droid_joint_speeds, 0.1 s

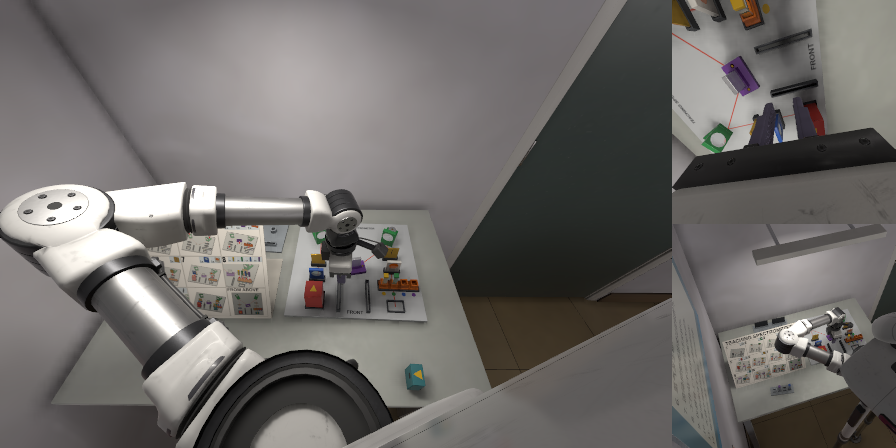R joints -41 105 98 136 85 73 21, 540 -150 113, 0 -2 -100, -91 41 -1, 26. Torso joints 684. Base. Head -20 48. Camera 244 -27 654, 63 -23 -74, -34 -94 0

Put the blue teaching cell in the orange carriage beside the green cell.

[-0.88, 0.05, 0.01, 0.21, 0.04, -0.04, 0.76, 0.76, 0.000, 0.000, 0.000, 0.00, 0.00, 0.00]
